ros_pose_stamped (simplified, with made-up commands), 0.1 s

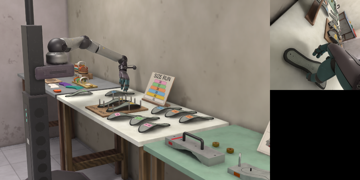R 601 97 47, -24 3 -97, -16 -99 1, 59, tips 15 10 125, 24 83 126, 6 84 126, -10 40 66, -21 39 60. Base. Camera -700 -2239 601, 50 84 -21, 86 -51 0
pose: {position: {x: 0.6010, y: 0.0971, z: 0.0467}, orientation: {x: -0.989, y: 0.082, z: 0.121, w: 0.004}}
gripper: {position: 0.0589}
thumb: {thumb_x: 0.0155, thumb_y: 0.0097, thumb_z: 0.1246}
index: {index_x: 0.0242, index_y: 0.0834, index_z: 0.1259}
middle: {middle_x: 0.0061, middle_y: 0.0838, middle_z: 0.1256}
ring: {ring_x: -0.0103, ring_y: 0.0404, ring_z: 0.0656}
little: {little_x: -0.0213, little_y: 0.0387, little_z: 0.0596}
base: {forward: 0.0000, left: 0.0000, turn_left: 0.000}

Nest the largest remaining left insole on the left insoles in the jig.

pose: {position: {x: 0.6009, y: 0.0964, z: 0.0354}, orientation: {x: -0.989, y: 0.082, z: 0.121, w: 0.004}}
thumb: {thumb_x: 0.0156, thumb_y: 0.0095, thumb_z: 0.1246}
index: {index_x: 0.0242, index_y: 0.0833, index_z: 0.1259}
middle: {middle_x: 0.0061, middle_y: 0.0841, middle_z: 0.1257}
ring: {ring_x: -0.0103, ring_y: 0.0404, ring_z: 0.0657}
little: {little_x: -0.0209, little_y: 0.0388, little_z: 0.0597}
base: {forward: 0.0001, left: 0.0000, turn_left: 0.000}
